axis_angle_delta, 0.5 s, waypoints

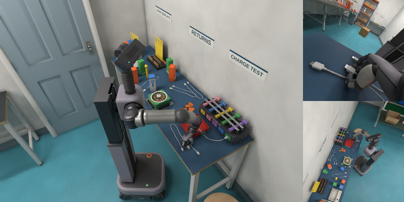R 410 -113 -2, 14 -33 -93, -92 -38 0, 10, tips 15 23 90, 15 54 91, 5 36 63, -8 34 55. Base. Camera 303 -960 1260, -10 72 -69, 99 5 -9

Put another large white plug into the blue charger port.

position: -0.1 0.0 0.0; gripper: 0.0; thumb: 0.0 0.4 -0.1; index: 0.1 -0.7 -0.1; middle: 0.0 0.0 -0.1; ring: 0.0 0.0 -0.1
base: 0.0 0.0 0.0
